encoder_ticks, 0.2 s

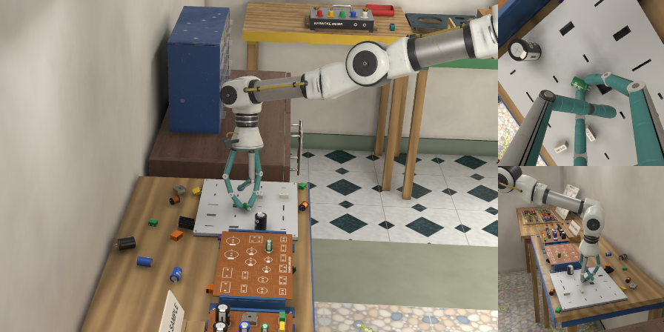R joints 59 25 35 13 -4 -82 41, 585 -528 20, 3 28 -96, 23 -94 -27, 36, tips 0 46 164, 13 5 201, -12 6 201. Torso joints 523. Base. Camera 887 1218 1033, -15 -88 -45, -99 16 2
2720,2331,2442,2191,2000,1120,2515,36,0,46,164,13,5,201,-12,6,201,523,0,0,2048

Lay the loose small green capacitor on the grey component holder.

2728,2338,2441,2169,2004,1135,2514,21,0,46,164,5,3,199,-5,4,199,523,0,0,2048
